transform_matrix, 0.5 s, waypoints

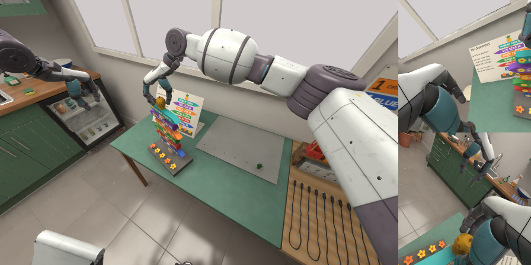R 615 307 416, 0 -1 -100, -11 99 -1, 46, tips 21 25 153, 34 91 154, 9 92 154. L 511 569 438, 0 0 -100, -98 -18 0, 26, tips 22 -26 153, 22 -90 155, 9 -55 93. Base. Head 12 46. Camera 133 18 751, 68 15 -71, 22 -98 0
right matrix: -0.994 -0.106 -0.002 0.615 -0.106 0.994 -0.006 0.307 0.002 -0.006 -1.000 0.416; gripper: 0.046; thumb: 0.021 0.025 0.153; index: 0.034 0.091 0.154; middle: 0.009 0.092 0.154
left matrix: 0.179 -0.984 -0.002 0.511 -0.984 -0.179 -0.002 0.569 0.001 0.003 -1.000 0.438; gripper: 0.026; thumb: 0.022 -0.026 0.153; index: 0.022 -0.090 0.155; middle: 0.009 -0.055 0.093
base: 0.000 0.000 0.000
head: 0.218 0.795

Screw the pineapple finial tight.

right matrix: -0.990 -0.139 -0.008 0.614 -0.139 0.990 -0.013 0.307 0.010 -0.012 -1.000 0.416
left matrix: 0.179 -0.984 -0.002 0.510 -0.984 -0.179 -0.002 0.568 0.002 0.002 -1.000 0.438
head: 0.217 0.795
